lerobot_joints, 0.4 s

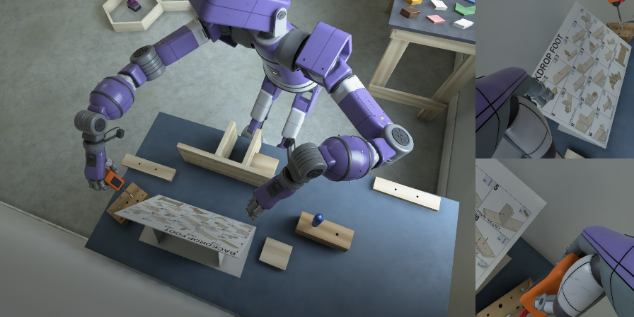R joints 106 27 -62 47 73 -63 -11, 728 -207 238, 2 -1 -100, 91 42 2, 33, tips 23 23 124, 15 73 125, 3 70 125, -12 70 121. L joints 88 71 -40 113 82 -78 13, 496 283 312, 0 0 -100, -91 42 0, 96, tips 15 12 123, 21 -106 124, 4 -107 125, -13 -107 121. Torso joints 425. Base. Camera 715 425 1194, -29 -30 -91, -60 80 -8
{"right_j1.pos": 106.4, "right_j2.pos": 27.3, "right_j3.pos": -61.9, "right_j4.pos": 47.1, "right_j5.pos": 73.0, "right_j6.pos": -62.9, "right_j7.pos": -11.0, "right_grip.pos": 35, "right_thumb_x.pos": 22.6, "right_thumb_y.pos": 23.3, "right_thumb_z.pos": 123.8, "right_index_x.pos": 15.1, "right_index_y.pos": 72.8, "right_index_z.pos": 125.0, "right_middle_x.pos": 3.3, "right_middle_y.pos": 70.3, "right_middle_z.pos": 125.3, "right_ring_x.pos": -12.2, "right_ring_y.pos": 69.9, "right_ring_z.pos": 120.6, "left_j1.pos": 87.6, "left_j2.pos": 70.5, "left_j3.pos": -39.9, "left_j4.pos": 113.2, "left_j5.pos": 81.5, "left_j6.pos": -78.4, "left_j7.pos": 12.7, "left_grip.pos": 100, "left_thumb_x.pos": 14.8, "left_thumb_y.pos": 11.7, "left_thumb_z.pos": 123.1, "left_index_x.pos": 21.2, "left_index_y.pos": -106.0, "left_index_z.pos": 124.1, "left_middle_x.pos": 4.1, "left_middle_y.pos": -106.8, "left_middle_z.pos": 125.0, "left_ring_x.pos": -12.8, "left_ring_y.pos": -107.1, "left_ring_z.pos": 121.4, "t1.pos": 424.9, "forward.pos": 0.0, "left.pos": 0.0, "turn_left.pos": 0.0}

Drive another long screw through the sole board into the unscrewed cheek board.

{"right_j1.pos": 109.5, "right_j2.pos": 27.0, "right_j3.pos": -61.0, "right_j4.pos": 46.7, "right_j5.pos": 73.1, "right_j6.pos": -66.3, "right_j7.pos": -10.7, "right_grip.pos": 19, "right_thumb_x.pos": 23.0, "right_thumb_y.pos": 73.4, "right_thumb_z.pos": 96.3, "right_index_x.pos": 20.5, "right_index_y.pos": 38.1, "right_index_z.pos": 112.1, "right_middle_x.pos": 5.1, "right_middle_y.pos": 53.2, "right_middle_z.pos": 118.2, "right_ring_x.pos": -12.2, "right_ring_y.pos": 69.9, "right_ring_z.pos": 120.6, "left_j1.pos": 87.6, "left_j2.pos": 70.6, "left_j3.pos": -39.9, "left_j4.pos": 113.2, "left_j5.pos": 81.5, "left_j6.pos": -78.3, "left_j7.pos": 12.7, "left_grip.pos": 100, "left_thumb_x.pos": 14.9, "left_thumb_y.pos": 11.4, "left_thumb_z.pos": 123.0, "left_index_x.pos": 21.1, "left_index_y.pos": -105.4, "left_index_z.pos": 124.1, "left_middle_x.pos": 4.0, "left_middle_y.pos": -106.8, "left_middle_z.pos": 125.0, "left_ring_x.pos": -12.8, "left_ring_y.pos": -107.3, "left_ring_z.pos": 121.4, "t1.pos": 425.0, "forward.pos": -0.1, "left.pos": 0.2, "turn_left.pos": 0.0}
